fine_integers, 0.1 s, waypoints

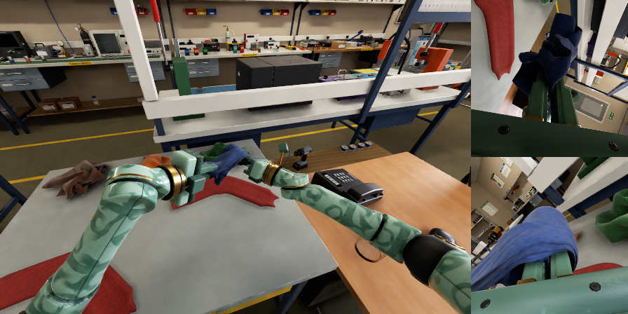R 651 -58 958, 70 71 3, 61 -59 -53, 5. L 536 18 1002, 68 -59 -44, 32 -30 90, 6. Base. Head -6 38. Camera 179 -9 1320, 78 -8 -61, -10 -99 0
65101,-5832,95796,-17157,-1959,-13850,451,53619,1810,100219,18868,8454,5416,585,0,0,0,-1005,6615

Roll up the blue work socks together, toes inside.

65118,-5847,95771,-16434,1581,-10770,530,54437,1357,99351,18542,8635,5603,382,11,-64,2,-989,6638
